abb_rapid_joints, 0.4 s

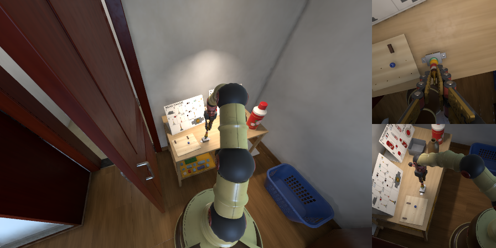R joints 29 33 19 81 0 46 168, 605 -320 195, 0 0 -100, -29 -96 0, 11. Torso joints 250. Camera 51 153 1001, 61 -29 -74, -43 -90 0
MoveAbsJ [29.1,33.1,19.5,81.2,-0.3,46.1,168.2], vmax, fine, tool0;
g_MoveTo 11.5;
Set_torso [250.1];

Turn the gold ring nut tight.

MoveAbsJ [29.1,33.0,19.5,81.2,-0.4,46.1,168.3], vmax, fine, tool0;
g_MoveTo 33.6;
